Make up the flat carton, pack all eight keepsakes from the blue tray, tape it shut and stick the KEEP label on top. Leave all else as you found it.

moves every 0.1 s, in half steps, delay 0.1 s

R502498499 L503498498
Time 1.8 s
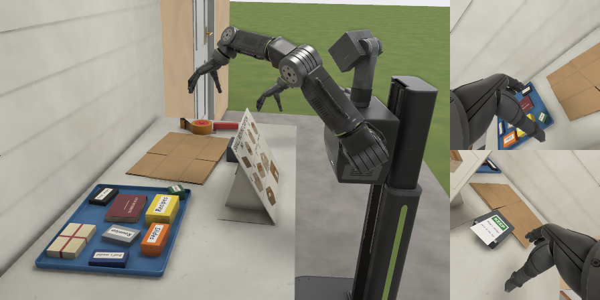C523 R553637680501600500400501506081t513490603i518589604m503590605r489590602l476588586e642627683 L485593592500600500600500494080t513510603i518411604m503410605r489410602l476412586e555559531

hold
Li501500500r500509501l500502501
Lm501500500r500536496l502520506
Li502500500m502500500r502554473l505545497
Lr502545457l506552474
Lr502522461l504534460
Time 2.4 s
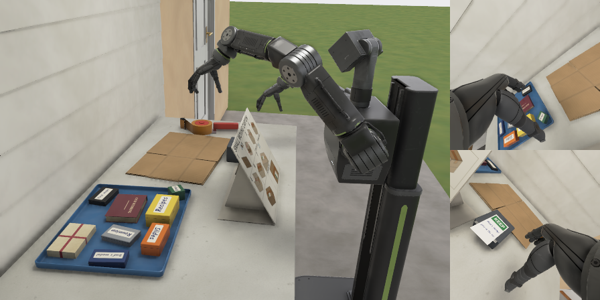C523 R553637680501600500400501506081t513490603i518589604m503590605r489590602l476588586e642627683 L485593592500600500600500494080t513510603i519411604m505410605r490456589l479445590e555559531

hold
Ll500500487
Lr500500498l501500498
R502496496 L502498496r500500498l500500498
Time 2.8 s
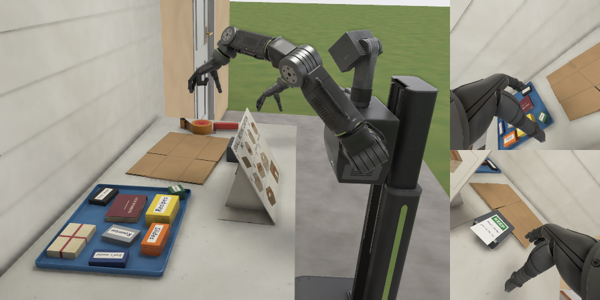C523 R553637680501600500400501506081t513490603i518589604m503590605r489590602l476588586e642627683 L485593592500600500600500494080t513511603i520411604m505410605r491467558l482468553e555559531

R502490496e500492500 L502492496e500494503
R502482496e500484500 L502482496e500486503
R502472499e500474500 L502472499r500499499e500474503
R502464499e500464500 L503464498e498466504
R502454499e500456500 L503456498e498458504
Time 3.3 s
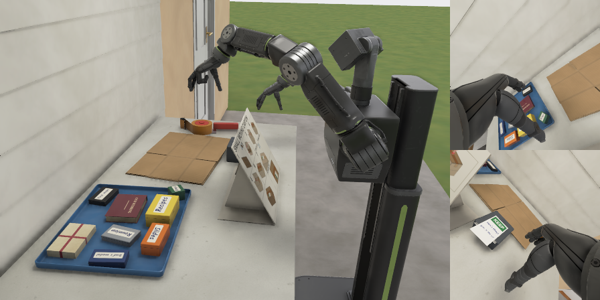C523 R553634680501600500400501506081t513490603i518589604m503590605r489590602l476588586e642624683 L485590592500600500600500494080t513511603i520411604m505410605r491467556l482467551e555555531

R503446498e498450501 L503446498r500500499e500454503
R503436498e497446502 L502436496e499450506
R503434498e497444502 L502434496e499450506
R500440497e497446502 L502440496e498450504
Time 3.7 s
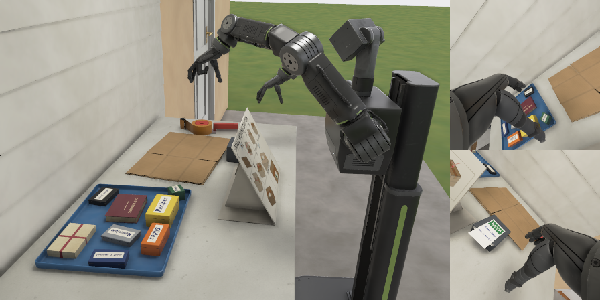C523 R553625680500600500400500506081t513490603i518589604m503590605r489590602l476588586e641615683 L485581592500600500600500494080t513511603i520411604m505410605r492467556l482467550e555547531

R500444497e498448501 L502444499e498450504
R500444497e498446501 L502444499e498448504
R503442498e500444500 L502442499e500446503
R503442498e500442500 L503442498e500444503
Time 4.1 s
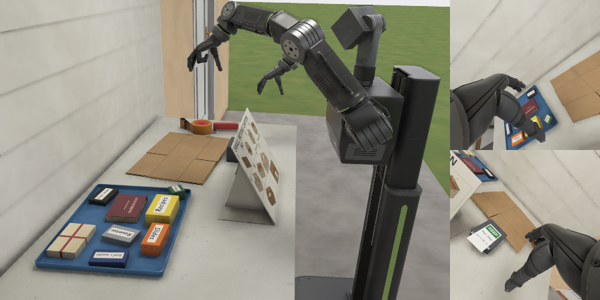C523 R553616680500600500400500506081t513490603i518589604m503590605r489590602l476588586e641606683 L485572592500600500600500494080t513511603i520411604m505410605r492467555l482467550e555538531

R503442498e500442500 L502442496e500444503
R502440499e500442500 L502442496e500444503
R500442497e500444500 L502444496e500444503
R500442497e500444500 L503442498e500446503
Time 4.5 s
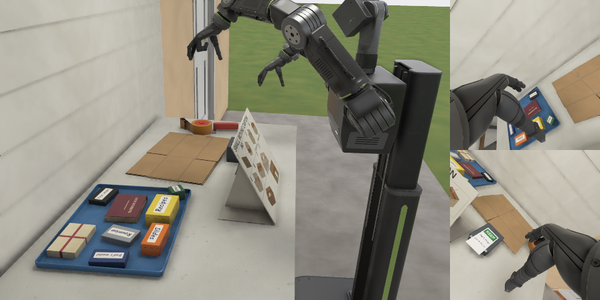C523 R553606680501600500400501506081t513490603i518589604m503590605r489590602l476588586e641597683 L485562592500600500600500494080t513511603i520411604m505410605r492467555l482467550e555529531

R502444496e500446500 L503444498e500446503
R503442498e500444500 L503442498e500446503
R503442498e500444500 L502444496e500446503
R503440498e500442500 L502442496e500446503
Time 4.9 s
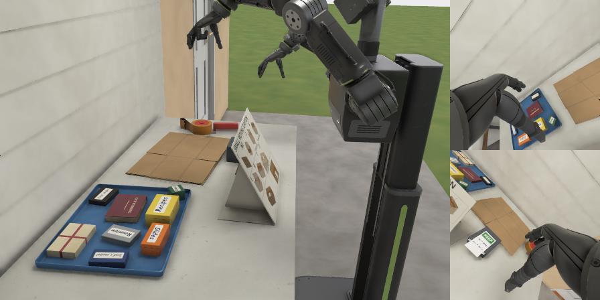C523 R553597680501600500400501506081t513490603i518589604m503590605r489590602l476588586e641587683 L485553592500600500600500494080t513511603i520411604m505410605r492467555l482467550e555519531

R503444498e500444500 L502444496e500446503
R500442497e500444500 L503442498e500446503
R500440497e498442501 L503440498e500446503
R500442497e500444500 L503442498e500446503
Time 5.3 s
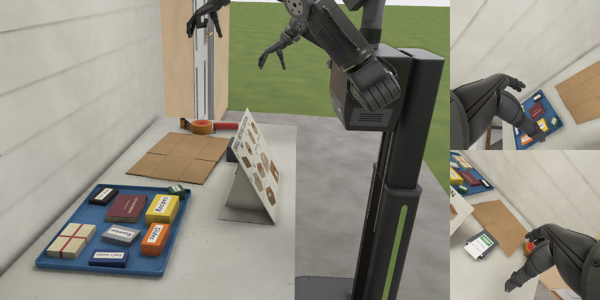C523 R553589680501600500400501506081t513490603i518589604m503590605r489590602l476588586e641580683 L485545592500600500600500494080t513511603i520411604m505410605r492467555l482467550e555512531

R503442498e500444500 L503444498e500446503
R503444498e500446500 L503444498e500446503
R503442498e500444500 L502442496e500446503
R503444498e500444500 L502444496e498446501
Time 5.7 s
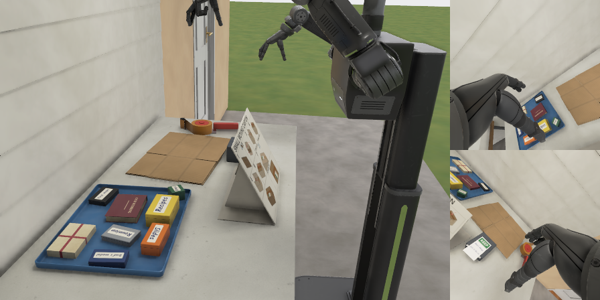C523 R553579680501600500400501506081t513490603i518589604m503590605r489590602l476588586e641569683 L485534592500600500600500494080t513511603i520411604m505410605r492467555l482467550e555501531

R503442498e500444500 L502442496e498446501
R502442496e500444500 L503442498e500446503
R502440496e498442501 L503440498e500446503
R502440496e498442501 L503442498e500446503
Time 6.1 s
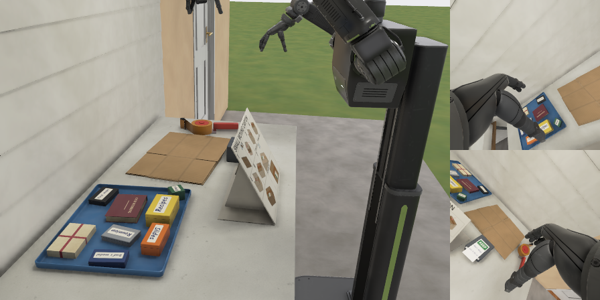C523 R553569680501600500400501506081t513490603i518589604m503590605r489590602l476588586e641559683 L485525592500600500600500494080t513511603i520411604m505410605r492467555l482467550e555491531

R502440499e500442500 L504442495e500446503
R502444499e500446500 L504444495e500446503
R503448498e500446500 L502446496e500446503
R502452496e503446498 L503452498e498446501
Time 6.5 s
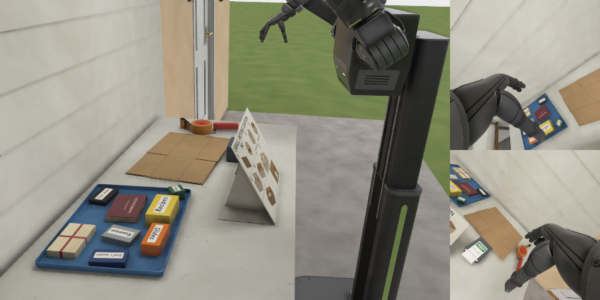C523 R553560680501600500400501506081t513490603i518589604m503590605r489590602l476588586e641550683 L485516592500600500600500494080t513511603i520411604m505410605r492467555l482467550e555482531

R502460496e505452496 L503462498e498452501
R503470498e503464498 L502472496e498466501
R503480498e502480499 L502480496e500480503
Le500494503
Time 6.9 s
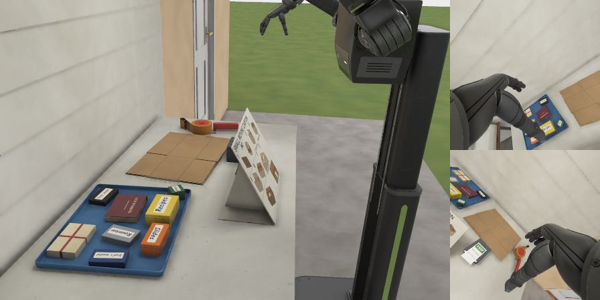C523 R553554680501600500400501506081t513490603i518589604m503590605r489590602l476588586e642544683 L485510592500600500600500494080t513511603i520411604m505410605r492467555l482467550e555475531

L503494498
hold
hold
L506504505508498497500t500498500i500504501m500502500
L508512519520494493500t500493501i500510501m500507500e477516492
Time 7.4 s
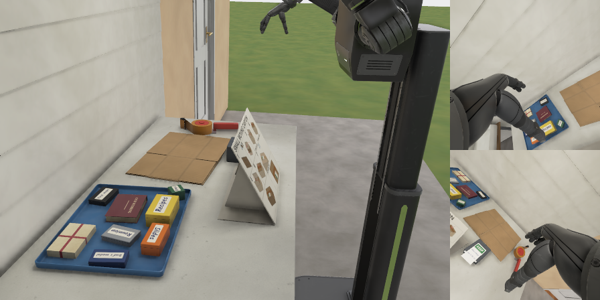C523 R553553680501600500400501506081t513490603i518589604m503590605r489590602l476588586e642543683 L485509592500600500600500494080t513511603i520411604m505411605r492467555l482467550e555475531

L512526543540488484500t500488501i500514501m500512500e458534483
L513536562557480473500t500485501i500512500m500512500e442550478
L515540575570474464500t500487500i500511500m500512500e434562476
L517538579576468458500t500488500i500511500m500512500e436566477
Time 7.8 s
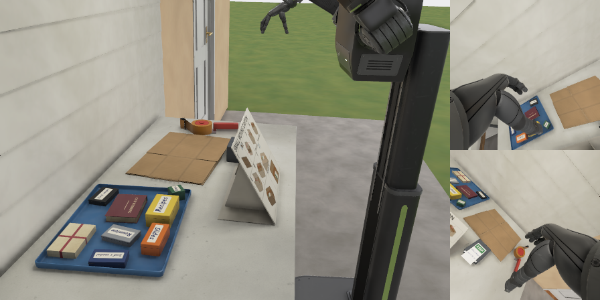C523 R553553680501600500400501506081t513490603i518589604m503590605r489590602l476588586e642543683 L487514601509597523600491500060t513497605i520426605m505423605r492467555l482467550e547481527

L519530575576466455500t500489500i500510500m500512500e450558482
L520522572574464452500t500494500i500505500m500505500e462550488
L517514564571460449500t500496500i500503500m500505500e470542492
L513510559569460445500i500502500m500502500e473540493
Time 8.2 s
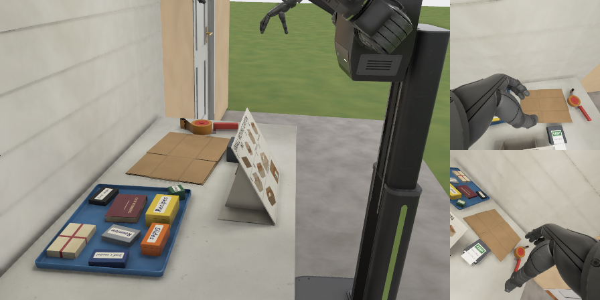C523 R553553680501600500400501506081t513490603i518589604m503590605r489590602l476588586e642544683 L490518615523574563593463510038t513486605i520436606m505434605r492467555l482467550e540490525

L509506553565458443500t501486497i499508498m500508498r500499498l501500498
L502504548564458442500t500498500i500502500m500501500r500499500l501500500
L496502540560456440500t500501500i500498500
L495500534559456438500r500500501l500500501
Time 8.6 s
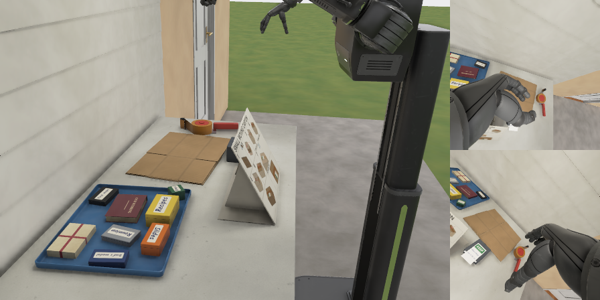C523 R553553680501600500400501506081t513490603i518589604m503590605r489590602l476588586e642543683 L490518626522538590573432510026t513479604i519441605m505439605r492466555l482467550e536495523

L490500527556456437500m500499500
L486500522555454436500
L482504516551454434500
L478506511550456432500
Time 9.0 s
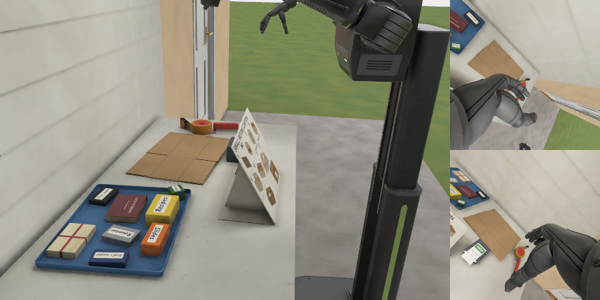C523 R553553680501600500400501506081t513490603i518589604m503590605r489590602l476588586e642544683 L488517631505502600542409500034t513484604i520437605m505437605r492466555l482467550e534500522

L474508504547456432500
L473512500547456432500
L471518494544454431500
L469520491544454431500
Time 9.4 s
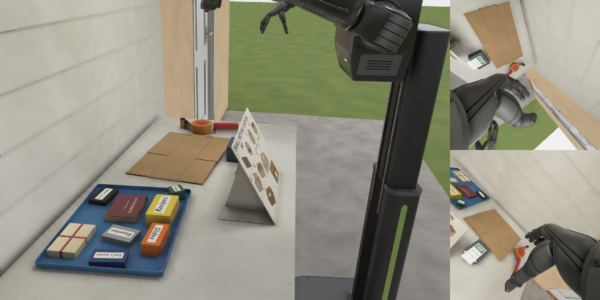C523 R553553680501600500400501506081t513490603i518589604m503590605r489590602l476588586e642543683 L483518633479481596511402483034t513484604i520437605m505437605r492466555l482467550e533502522

L468526486543454430500
L468532483543456430500
L469538481540456429500
L469542478539454428500
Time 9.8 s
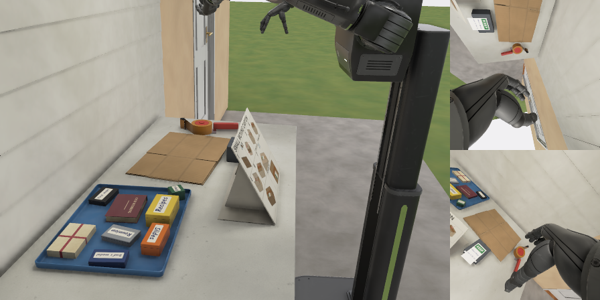C523 R553553680501600500400501506081t513490603i518589604m503590605r489590602l476588586e642544683 L475523630442474577477414454034t513484604i520437605m505437605r492466555l482467550e533503522

L471548474539454428500
L473552470539452428500
L477558468537452429500
L478562466537452429500e501504514
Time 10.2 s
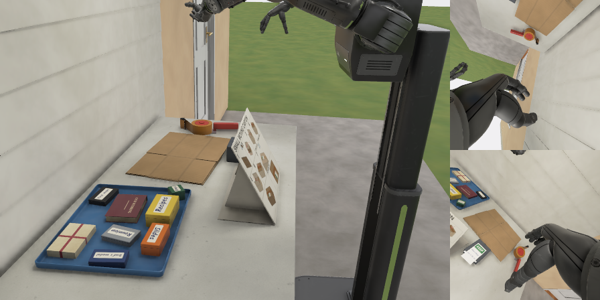C523 R553553680501600500400501506081t513490603i518589604m503590605r489590602l476588586e642543683 L469530626419486557463437432034t513484604i520437605m505437605r492466555l482467550e533502524

L483568466536452430500e496514508
L486572463535450428500e491524501
L494578460533448429500e488530497
L499582461533448429500e484540492
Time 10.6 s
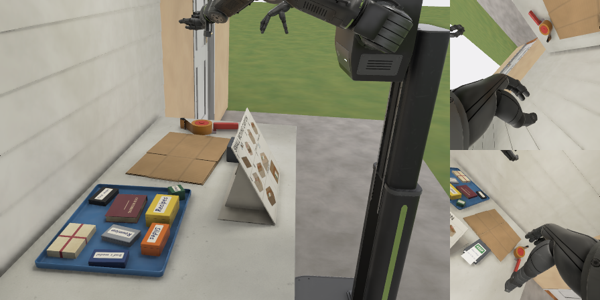C523 R553553680501600500400501506081t513490603i518589604m503590605r489590602l476588586e642543683 L465544620406517529467473409034t513484604i520437605m505437605r492466555l482467550e532504524

L506586461532446428500e479554485
L512586459530446429500e479560481
L518588457530444429500
L526590457527442431500
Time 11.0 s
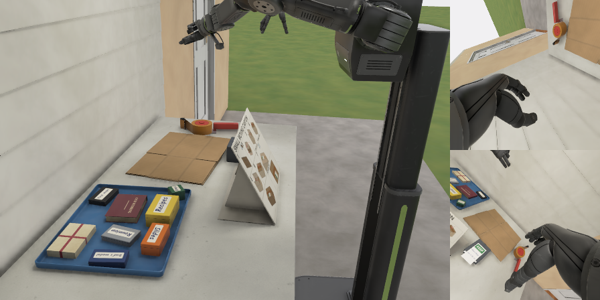C523 R553553680501600500400501506081t513490603i518589604m503590605r489590602l476588586e642543683 L466559613414551507492500400034t513484604i520437605m505437605r492466555l482467550e529513521

L530590456527440431500
L537590459524440434500
L544590458521438433500
L550590457519436434500e495540494
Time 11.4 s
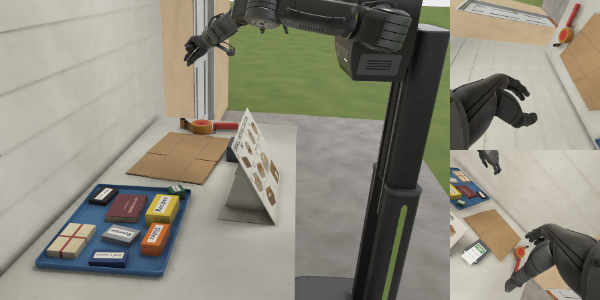C523 R553553680501600500400501506081t513490603i518589604m503590605r489590602l476588586e642543683 L471576606441580492528511405034t513484604i520437605m505437605r492466555l482467550e527522518

L559588455516434434500
L564586456513432436500
L573580457509432437500
L577578457506430437500
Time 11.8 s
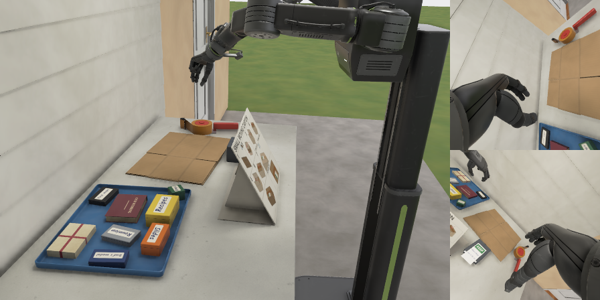C523 R553553680501600500400501506081t513490603i518589604m503590605r489590602l476588586e642544683 L482591598479597485564502423034t513484604i520437605m505437605r492466555l482467550e527529517

L584574456502428437500
L589568456498428440500e501536494
L594562457492430441500e502528496
L593554458490434445500e501518502
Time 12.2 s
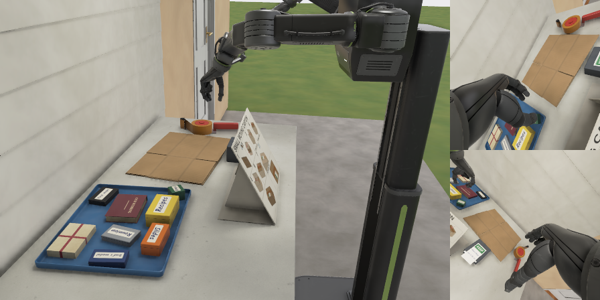C523 R553553680501600500400501506081t513490603i518589604m503590605r489590602l476588586e642544683 L495602592515598486584480450034t513484604i520437605m505437605r492466555l482467550e526534515

L579542465487446455500
L557526476489462468500
L532512487494480482500
L517504493497490492500
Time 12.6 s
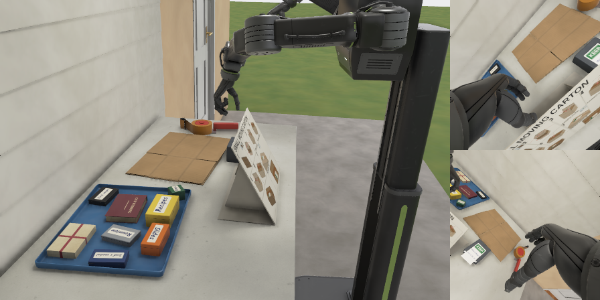C523 R553553680501600500400501506081t513490603i518589604m503590605r489590602l476588586e642543683 L509610587544589491587455481034t513484604i520437605m505437605r492466555l482467550e527537515

hold
L502498496
hold
hold
hold
